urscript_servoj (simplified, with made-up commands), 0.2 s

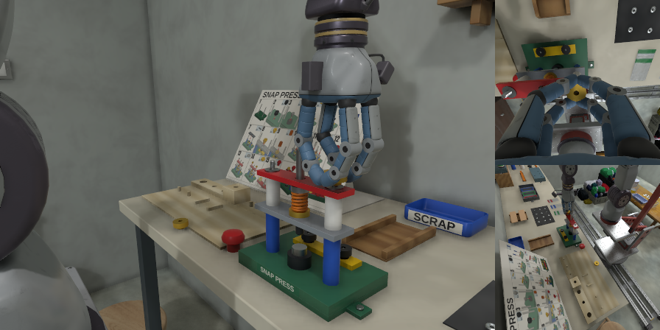R joints 6 4 129 0 47 87, 665 -36 993, 0 0 -100, -6 -100 0, 0, tips 20 -5 144, 18 6 145, -18 4 144, -18 -8 145. Torso joints 374. Camera 325 -316 1104, 57 79 -22, 81 -59 -2
servoj([0.0994, 0.0745, 2.2549, 0.0042, 0.8141, 1.5263])
rq_move(255)
set_thumb([0.020, -0.005, 0.144])
set_index([0.018, 0.006, 0.145])
set_middle([-0.018, 0.004, 0.144])
set_ring([-0.018, -0.008, 0.145])
set_torso([0.374])

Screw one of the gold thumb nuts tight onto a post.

servoj([0.0977, 0.0782, 2.2569, 0.0049, 0.8068, 2.0772])
set_thumb([0.019, 0.006, 0.138])
set_index([0.018, -0.013, 0.135])
set_middle([-0.018, -0.012, 0.135])
set_ring([-0.018, 0.012, 0.136])
